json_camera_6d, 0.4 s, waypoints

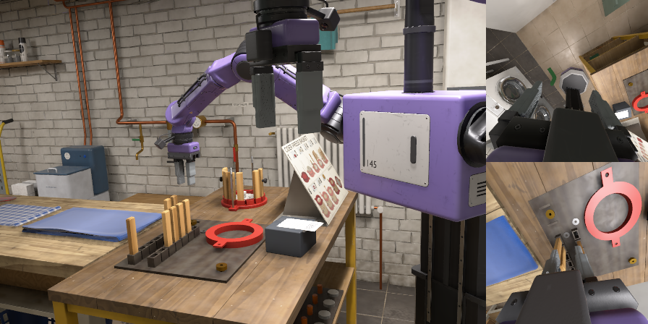R -182 59 1404, 6 98 18, 84 5 -54, 32. L 56 -54 576, 6 98 19, -46 -14 88, 94. Base. Camera 494, -6 -98 -19
{"right": {"position": [-0.182, 0.059, 1.404], "rotation": [0.536, -0.187, 0.823, 0.842, 0.051, -0.537], "gripper": 0.032}, "left": {"position": [0.056, -0.054, 0.576], "rotation": [-0.886, 0.135, -0.444, -0.461, -0.139, 0.877], "gripper": 0.094}, "base": [0.000, 0.000, 0.000]}

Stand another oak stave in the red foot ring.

{"right": {"position": [-0.270, 0.101, 1.264], "rotation": [0.431, -0.188, 0.882, 0.900, 0.023, -0.435], "gripper": 0.032}, "left": {"position": [0.056, -0.054, 0.577], "rotation": [-0.885, 0.136, -0.445, -0.461, -0.140, 0.876], "gripper": 0.094}, "base": [0.000, 0.000, 0.000]}
